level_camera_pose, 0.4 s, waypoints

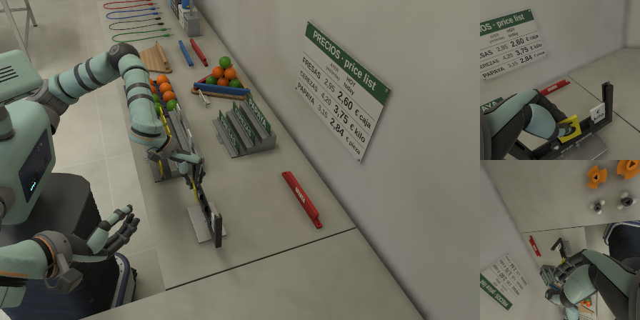R -161 482 348, 59 -13 79, 2 99 15, 24, tips 13 21 104, 18 57 105, 4 58 105. L -92 741 652, 17 90 -41, -93 1 -36, 0, tips 12 -30 105, 17 -42 105, 4 -44 105. Base. Camera 922, 3 70 71, 100 -5 0
R460621337559487579502599515024t500500500i500500500m500500500 L477685413517590459407501464000t500500500i500500500m500500500 B500500500

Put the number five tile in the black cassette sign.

R460620337559487579502599515024t500501500m500499499 L486690406517589458407500464000t504484494i500508497m500504498
